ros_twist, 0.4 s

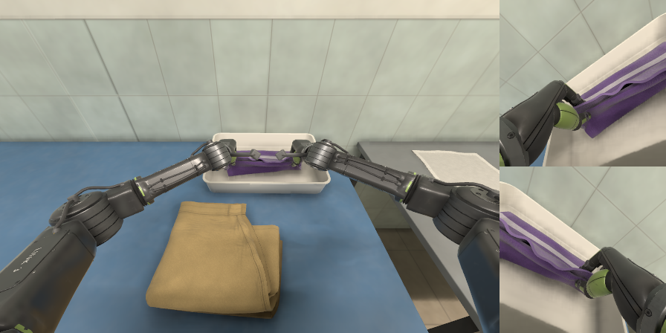R 673 -164 843, 30 5 -95, 95 0 30, 5, tips 15 36 124, 23 56 127, 6 57 127, -13 49 121, -28 49 109. L 676 62 843, 31 -5 -95, -95 0 -31, 1, tips 17 -38 124, 22 -55 127, 5 -54 126, -13 -47 121, -28 -49 110. Base. Head 0 42. Camera 108 -1 1328, 74 0 -67, 0 -100 0

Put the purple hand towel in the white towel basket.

right_twist: {linear: {x: -0.038, y: 0.000, z: -0.047}, angular: {x: 0.01, y: 0.26, z: 0.00}}
right_gripper: {position: 0.000}
right_thumb: {thumb_x: 0.000, thumb_y: 0.000, thumb_z: 0.000}
right_index: {index_x: 0.000, index_y: 0.000, index_z: 0.000}
right_middle: {middle_x: 0.000, middle_y: 0.000, middle_z: 0.000}
right_ring: {ring_x: 0.000, ring_y: 0.000, ring_z: 0.000}
right_little: {little_x: 0.000, little_y: 0.000, little_z: 0.000}
left_twist: {linear: {x: -0.039, y: -0.001, z: -0.045}, angular: {x: -0.02, y: 0.28, z: 0.00}}
left_gripper: {position: 0.000}
left_thumb: {thumb_x: 0.000, thumb_y: 0.000, thumb_z: 0.000}
left_index: {index_x: 0.000, index_y: 0.000, index_z: 0.000}
left_middle: {middle_x: 0.000, middle_y: 0.000, middle_z: 0.000}
left_ring: {ring_x: 0.000, ring_y: 0.000, ring_z: 0.000}
left_little: {little_x: 0.000, little_y: 0.000, little_z: 0.000}
cmd_vel: {linear: {x: 0.000, y: 0.000}, angular: {z: 0.000}}
head: {pan: 0.00, tilt: 0.00}
